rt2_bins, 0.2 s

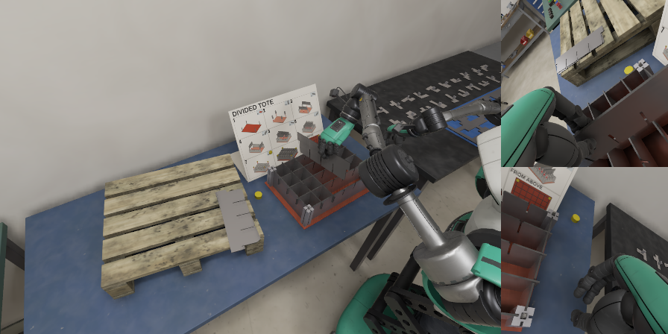R 425 -232 167, -6 3 -100, 84 -54 -7, 13, tips 15 32 124, 24 61 125, 6 61 125, -10 40 66, -22 39 60. L 557 0 214, -8 1 -100, -22 -98 0, 0, tips 15 -39 124, 23 -52 126, 7 -51 124, -10 -43 56, -22 -42 51. Base. Camera 260 664 858, 49 -49 -72, -71 -71 -1

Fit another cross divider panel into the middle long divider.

0 128 128 128 128 128 128 219 128 128 128 128 128 128 128 128 128 128 128 128 128 128 128 128 128 128 128 128 128 255 129 127 127 128 128 128 127 129 127 128 128 128 128 128 128 120 114 126
